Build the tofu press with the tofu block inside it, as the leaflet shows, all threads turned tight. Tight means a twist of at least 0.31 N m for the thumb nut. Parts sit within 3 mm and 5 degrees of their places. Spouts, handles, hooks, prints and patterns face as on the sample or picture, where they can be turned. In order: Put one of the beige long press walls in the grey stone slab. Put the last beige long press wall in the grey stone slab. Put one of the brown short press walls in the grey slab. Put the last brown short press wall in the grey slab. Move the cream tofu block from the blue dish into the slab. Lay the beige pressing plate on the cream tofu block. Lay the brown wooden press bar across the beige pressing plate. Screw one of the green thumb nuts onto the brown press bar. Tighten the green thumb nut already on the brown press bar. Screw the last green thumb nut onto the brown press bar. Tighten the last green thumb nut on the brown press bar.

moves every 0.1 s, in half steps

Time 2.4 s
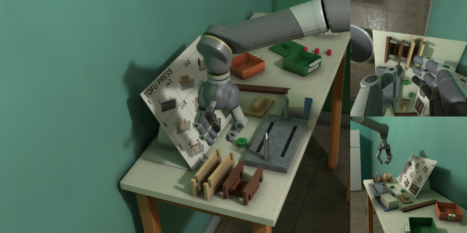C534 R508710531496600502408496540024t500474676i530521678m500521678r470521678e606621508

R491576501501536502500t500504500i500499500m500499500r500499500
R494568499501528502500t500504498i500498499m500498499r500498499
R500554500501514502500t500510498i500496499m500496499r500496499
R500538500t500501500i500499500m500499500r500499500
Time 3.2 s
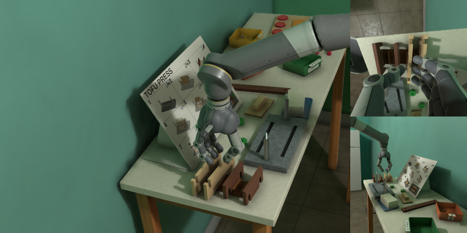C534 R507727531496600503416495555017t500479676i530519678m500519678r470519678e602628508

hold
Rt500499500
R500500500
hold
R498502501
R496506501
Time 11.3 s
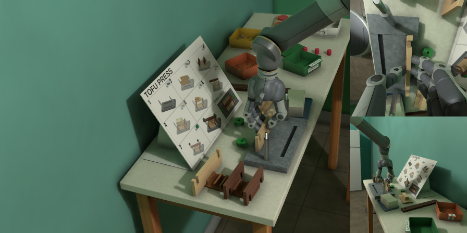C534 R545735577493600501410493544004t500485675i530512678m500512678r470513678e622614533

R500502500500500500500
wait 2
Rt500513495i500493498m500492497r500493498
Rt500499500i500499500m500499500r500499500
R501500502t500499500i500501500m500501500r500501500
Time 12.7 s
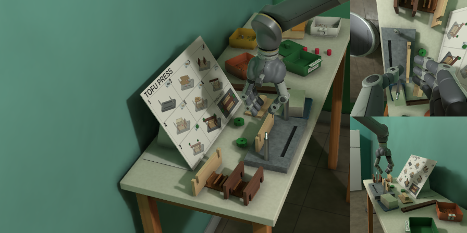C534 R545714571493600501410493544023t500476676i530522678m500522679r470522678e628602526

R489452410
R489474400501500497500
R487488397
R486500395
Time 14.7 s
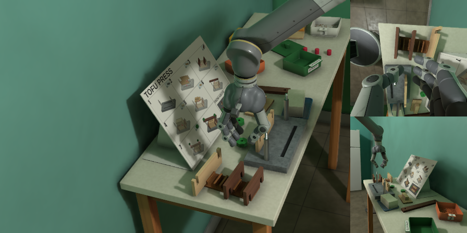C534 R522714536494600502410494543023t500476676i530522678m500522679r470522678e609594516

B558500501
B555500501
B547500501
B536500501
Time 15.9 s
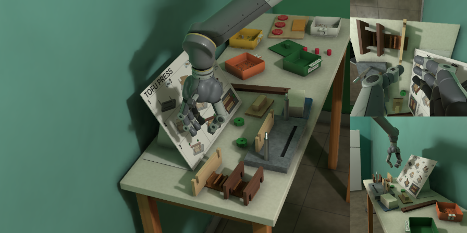C534 R498714551494600501410494543023t500476676i530522678m500522679r470522678e585594532

hold
R499498498
R500488490t500499500i500501500
R498478477500502500500
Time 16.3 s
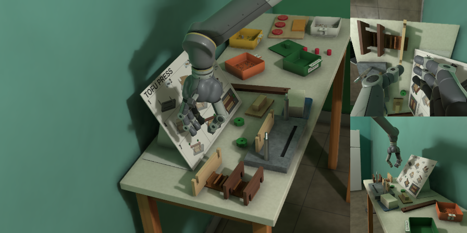C534 R497713550494600501410494543023t500476676i530522678m500522679r470522678e585594532

R495486457500506500500
R492504442501508497500
R492540447501510497500
R495568462502512499500
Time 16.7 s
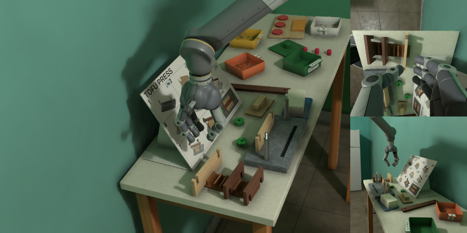C534 R496715540495600502413495548024t500475676i530523679m500522679r470522678e583594526

R499570481
R499552496500504500500
R500532500
R500518500
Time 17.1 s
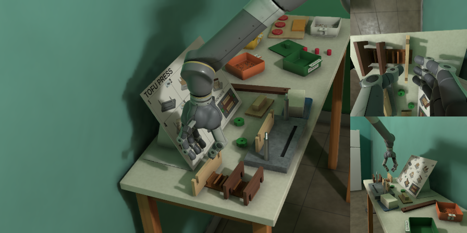C534 R496726537496600503415495552024t500475676i530523679m500522679r470522678e578599525

R502510499
R500504500
hold
R500500500
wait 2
R500502500
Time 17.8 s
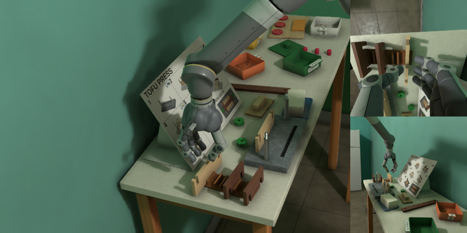C534 R496728537496600503415495552024t500475676i530523679m500522679r470522678e577600526

R502506499
R502510496
R502510496500498500500
R502510499
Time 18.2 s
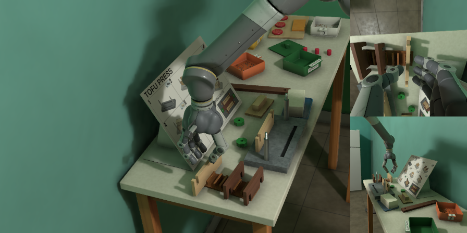C534 R496730537496600503414495551024t500475676i530523679m500522679r470522678e577600525

R500510500
R500510500
R502510499
R502512499
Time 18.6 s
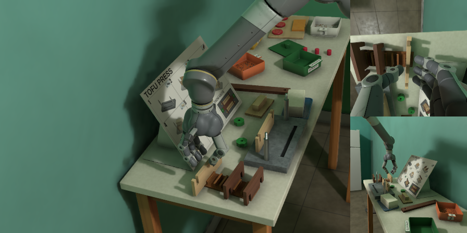C534 R496732537496600503414495551024t500475676i530523679m500522679r470522678e576601526

R500512500
R501510502
R501510502
R500510500
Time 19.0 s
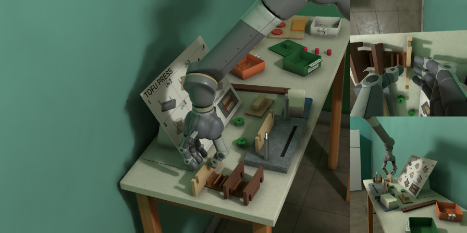C534 R496734537496600503414495551024t500475676i530523679m500522679r470522678e575603526

R500510500
R500510500
R500510500
R500508500
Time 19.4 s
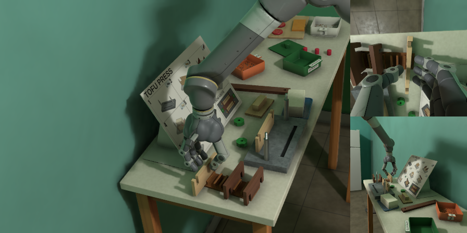C534 R496737537496600503414495551024t500475676i530523679m500522679r470522678e574604526

hold
hold
hold
R500502500t500505500i500494500m500494500r500494500
hold
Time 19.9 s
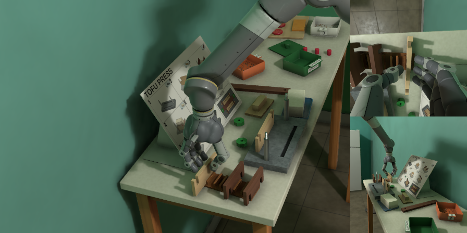C534 R496738537496600503414495551022t500476676i530522679m500521679r470521678e574604526

R500502500t500505500i500494500m500494500r500494500
R501502502t500505500i500494500m500494500r500494500
R501504502t500505500i500494500m500494500r500494500
Rt500505500i500494500m500494500r500494500
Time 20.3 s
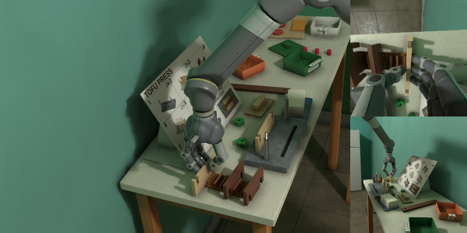C534 R496738537496600503414495551009t500482676i530514679m500514679r470514679e573604526

Rt500500499i500493499m500498499r500497499
Rt500509496i500495497m500494497r500495497
Rt500520491i500491495m500490495r500490495
Rt500528486i500488494m500487494r500487494
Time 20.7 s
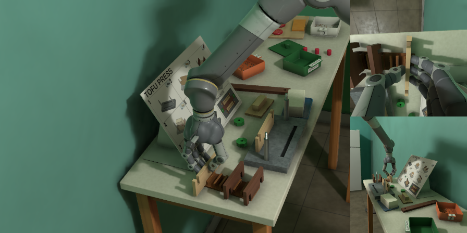C534 R496739537496600503414495551006t500483676i530512678m500511678r470511678e573604526

Rt500526487
Rm500487494
hold
hold
R500486500
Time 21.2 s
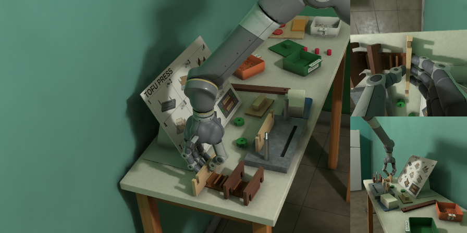C534 R496739537496600503414495551005t500484675i530512678m500512678r470512678e573604526

R500470500
R503452498
R511442495
R534440482
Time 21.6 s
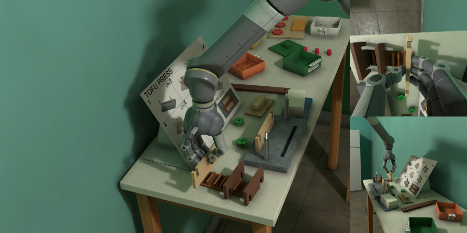C534 R497729536495600503414495551005t500484675i530512678m500512678r470512678e578599525

R559446469499498498500
R578456461
R588468458498498501500
R592480458498496501500
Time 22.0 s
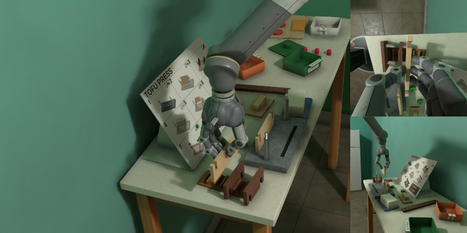C534 R513720528494600502414494550005t500484675i530512678m500512678r470512678e592587521

R596484463
R600488472499498498500
R602492485499498498500
R601496508499496498500
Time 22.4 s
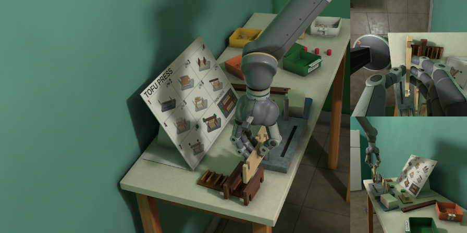C534 R535717522494600501413494548005t500484675i530512678m500512678r470512678e608577518

R595498532
R580502556497498499500
R565504577497498499500
R550506590499498498500
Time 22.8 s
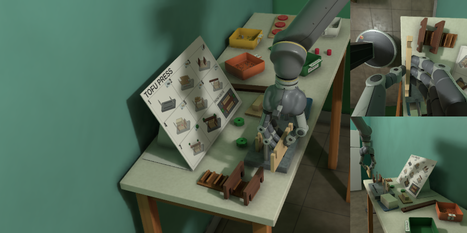C534 R553717533493600500411494546005t500484675i530512678m500512678r470512678e620573520

R537510596499498498500
R530514599500496500500
R525516599
R521524597500498500500
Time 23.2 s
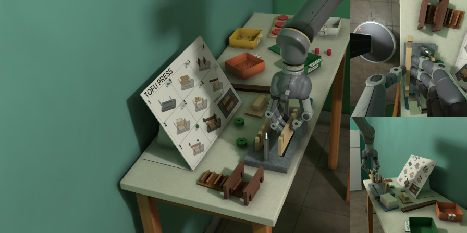C534 R560720554493600499410494544005t500484675i530512678m500512678r470512678e620574527

R516532586500498500500
R511536558500498500500
R504532531
R502524510
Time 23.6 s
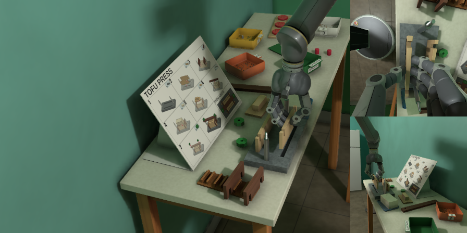C534 R562727568493600498410494543005t500484675i530512678m500512678r470512678e614578537

R501516502
R500508500
R500504500
hold
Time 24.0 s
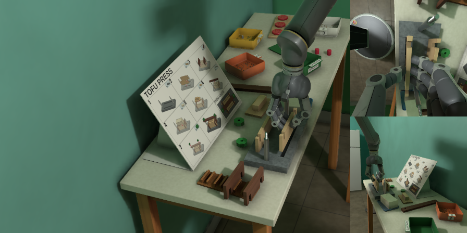C534 R563730568493600499410494543005t500484675i530512678m500512678r470512678e613579538

hold
hold
R502508499499500498500
R503516501497500495500
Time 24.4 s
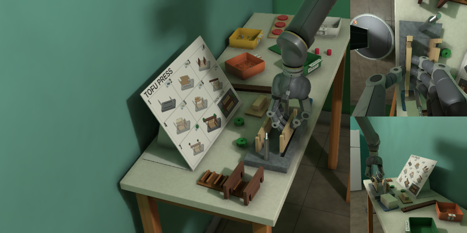C534 R563731568494600498410495543005t500484675i530512678m500512678r470512678e612579538

R501518502
R498514501
R499508498
R497504499
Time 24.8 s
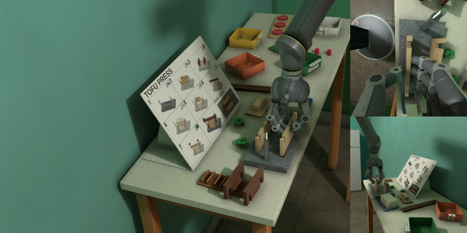C534 R563734568495600497410497543005t500484675i530512678m500512678r470512678e609581541

R497502502
R497500502
R498500504
hold
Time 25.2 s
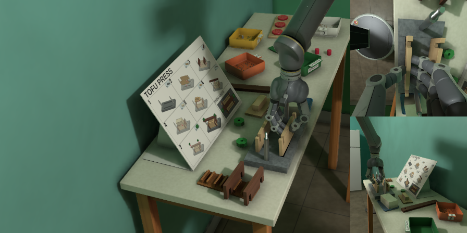C534 R562734569495600497410497543004t500484675i530512678m500512678r470512678e609581541

R502504503501500502500
R506506501505500504500
R507506500505500504500
R504504499507500503500
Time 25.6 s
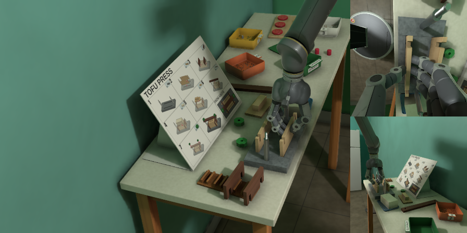C534 R563735569493600500410494543004t500484675i530512678m500512678r470512678e609581541

R503506498
R502506496502500499500
R502504499502500499500
R500504500
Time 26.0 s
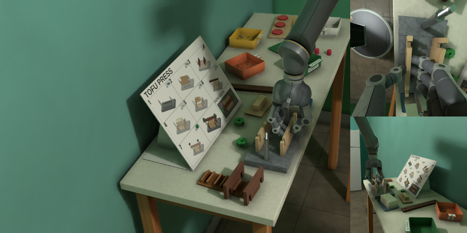C534 R563736569493600503410493542004t500484675i530512678m500512678r470512678e608581539

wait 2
R500502500t500518492i500490496m500490496r500489496
Rt500506498i500496499m500496499r500496499
Rt500499500i500501500m500501500r500501500
R502498499t500498500i500502500m500502500r500502500
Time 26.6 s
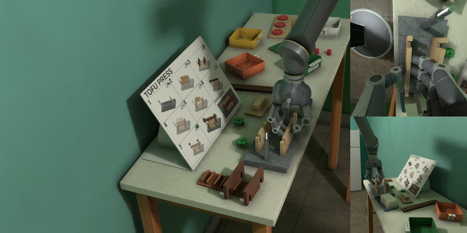C534 R563736569493600503410493542007t500483675i530513678m500513678r470513678e608581539

R500484500t500497500i500503500m500503500r500503500
R500468500500498500500t500497500i500504500m500504500r500504500
R498450497500492500500t500487500i500513500m500513500r500513500
R493438493499482498500t500480500i500520500m500520500r500520500
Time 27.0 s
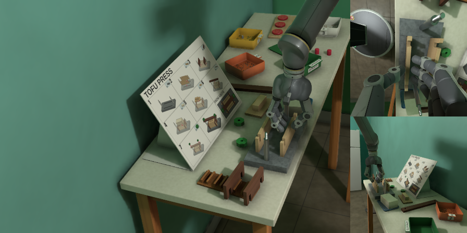C534 R563729568493600502409493540018t500478675i530518678m500518678r470518678e613578535

R484438487499474498500t500474500i500521500m500522500r500522500
R475444478499466498500t500472500i500525500m500525500r500525500
R467452470501464497500t500471500i500529500m500529500r500529500
R460460467501464497500t500471500i500531500m500530500r500530500
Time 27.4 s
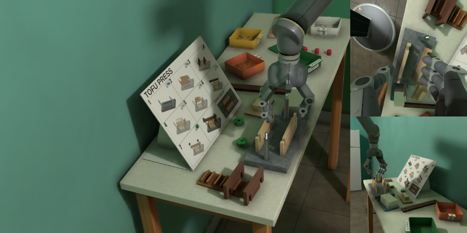C534 R558716564494600501402494517078t500447676i530548679m500549679r470549679e620574530

R455470460498464497500t500474500i500527499m500530499r500526499
R452478458499464498500i500520499m500520499r500520499
R450486457501464497500t500487499
R452490455501464497500r500506500
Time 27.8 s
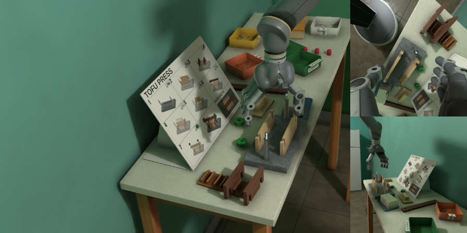C534 R548711555496600499401496489132t500422676i530577678m500578678r470577678e618575528

R449494455499464498500
R448496456500464500500t500498500
R449500455500464500500
R450504457500464500500
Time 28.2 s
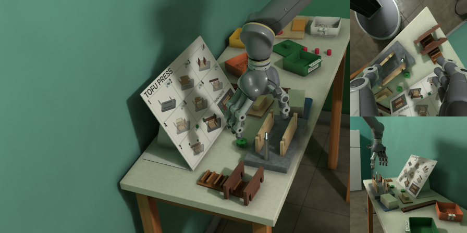C534 R536710545497600499407497462137t500418676i530578678m500578678r470579678e612577529

R450508457500466500500
R450512457502466499500
R452518455502464499500
R454524459500464500500
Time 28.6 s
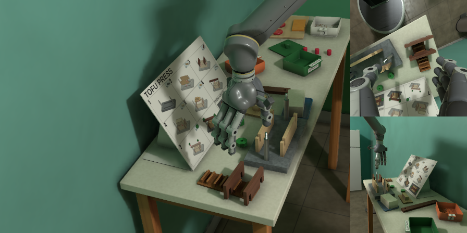C534 R527712536499600499419499441137t500418676i530578678m500578678r470579678e602581529

R457532462500464500500
R463540467502464499500
R472550473503466501500
R479554480501468502500
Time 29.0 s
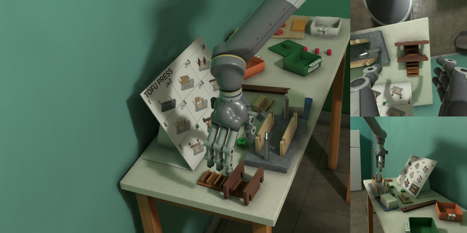C534 R517722528501600500441500419137t500418676i530578678m500578678r470579678e592588530

R489550491500480500500
R495542496
R499528498499498503500
R502518499
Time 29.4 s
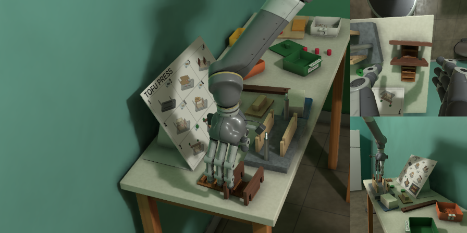C534 R515731526501600500449500414137t500418676i530578678m500578678r470579678e586593531

R501510502
hold
R500502500
hold
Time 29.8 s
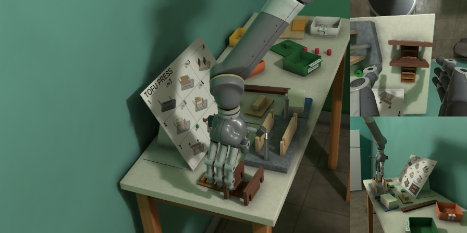C534 R515733526500600500449500414137t500418676i530578678m500578678r470579678e585594532

hold
hold
R500502500
R502506499
R502508499
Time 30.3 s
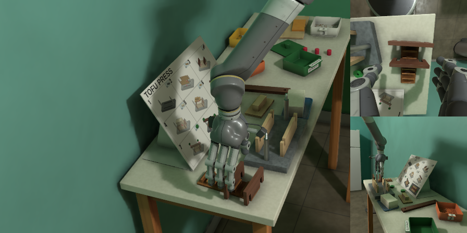C534 R516733526500600500449500414137t500418676i530578678m500578678r470579678e585594532

R502510499
R503510501
R501510502500502500500
R500510500
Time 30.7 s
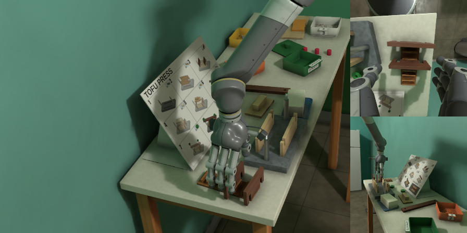C534 R516735526500600500448500414137t500418676i530578678m500578678r470579678e584595532

R500510500
R500510500
R500510500
R500510500
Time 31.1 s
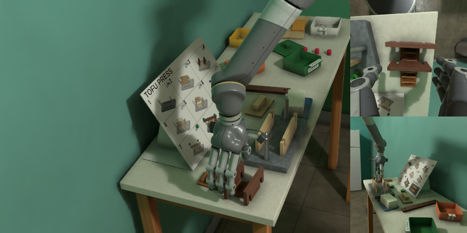C534 R516738526500600500448500414137t500418676i530578678m500578678r470579678e583596532

R500510500
R500510500
R500510500
R500510500
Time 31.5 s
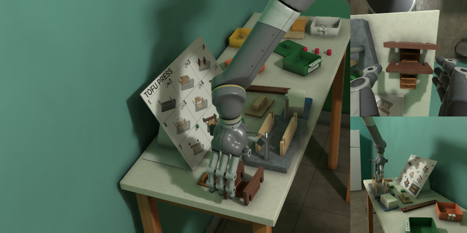C534 R516740526500600500448500414137t500418676i530578678m500578678r470579678e581597532

R500510500
R501506502
R501502502
hold
hold
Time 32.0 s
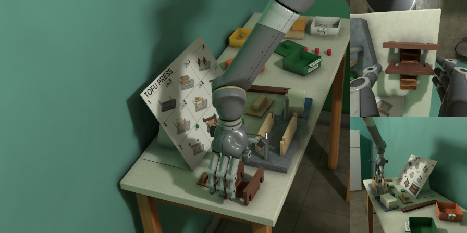C534 R516742526500600500448500414137t500418676i530578678m500578678r470579678e581598532

Rt500508502m500490502
Rt500514504
Rm500490502
Rt500510502m500490501
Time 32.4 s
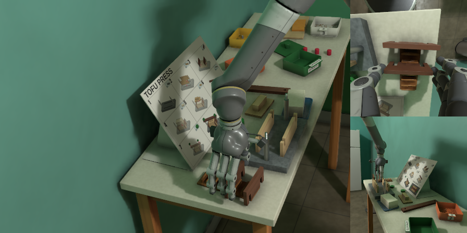C534 R516742526500600500448500415118t500428679i530578678m500569680r470579678e581598532

Rm500490501
Rt500505500
Rt500507501m500490501
Rt500508501
Rt500510501
Rt500512502
hold
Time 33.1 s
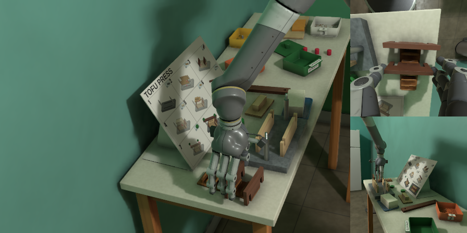C534 R516742526500600500448500415114t500431679i530578678m500568680r470579678e581598532

hold
R500488500
R500470500
R500448500
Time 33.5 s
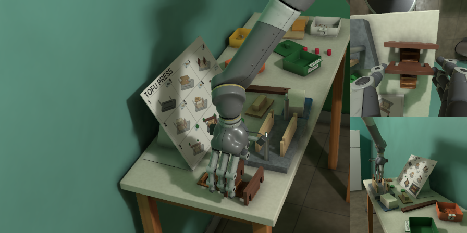C534 R516740526500600500448500414114t500433680i530578678m500570680r470579678e582596532

R504432502499504498500
R506424508499518498500
R510422515500530500500
R519426524502536499500
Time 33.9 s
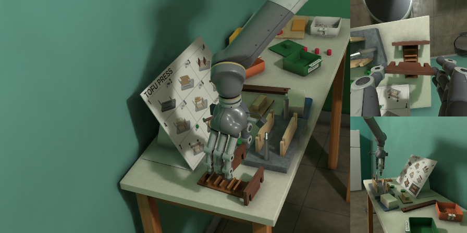C534 R517723528500600500438500422114t500433680i530578678m500570680r470579678e592588530

R527432535502538499500
R534442545499538498500
R539452553499538498500
R543464558500538500500
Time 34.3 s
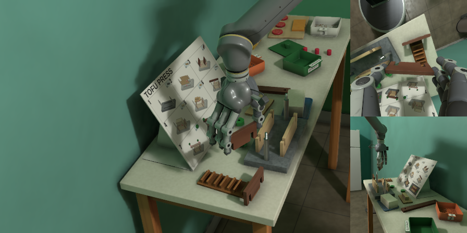C534 R524709537500600500418500443114t500433680i530578678m500570680r470579678e603581529

R546474563500538500500
R549482563499536498500
R550488565501536497500
R548494566502538499500
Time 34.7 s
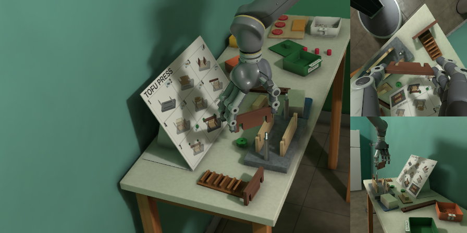C534 R535705551500600500405500468114t500433680i530578678m500570680r470579678e612577529

R548498566500538500500
R548500566500536500500
R550504565501536497500
R550506565502538499500
